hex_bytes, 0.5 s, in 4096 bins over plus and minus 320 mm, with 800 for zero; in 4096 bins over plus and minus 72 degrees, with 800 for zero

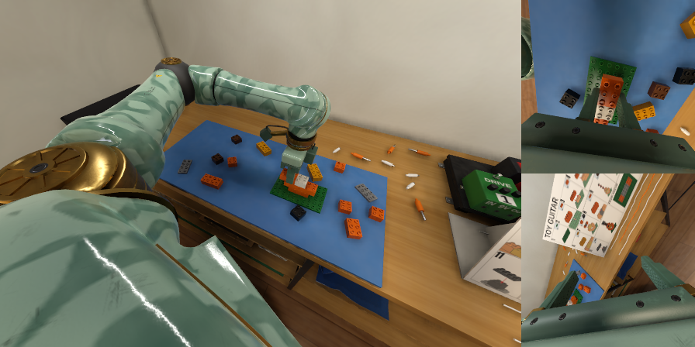R 458 169 -170, 34 74 57, 27 51 -82, 110. L 93 389 332, 0 100 0, 45 0 89, 31. Base. Head 47 49. Camera 466, 0 76 66, 100 0 0

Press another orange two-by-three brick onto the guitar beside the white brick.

80080080080080080000080180B841800800800CFC800800800800800
